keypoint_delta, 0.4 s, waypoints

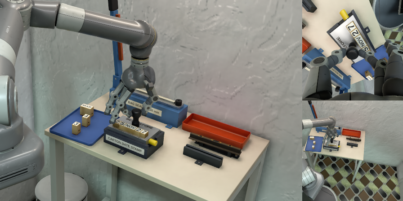R 7 772 1388, 0 100 0, -93 0 -37, 30, tips 0 -28 176, 30 95 176, 0 25 178, -30 95 176. Base. Camera 903, 3 46 89, 100 -7 0

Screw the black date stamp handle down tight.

R500500501488500481511500518t500510497i500500500m500486495r500500500 B500500500
